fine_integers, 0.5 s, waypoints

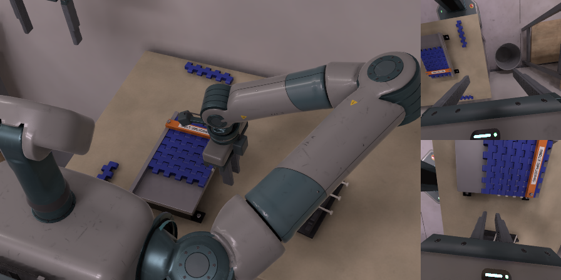R 444 -126 93, 10 0 -99, 99 -6 10, 24. L 548 359 311, 0 0 -100, 0 100 0, 128. Base. Camera -318 -479 1215, 57 30 -76, 38 -92 -8
44421,-12638,9255,22402,21016,1153,2446,54803,35890,31075,11,-31406,34,12800,0,0,0

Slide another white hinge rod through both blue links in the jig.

46669,-31500,6556,23930,20354,-23,2446,54792,35824,31073,14,-31405,2,12800,-7,10,-2
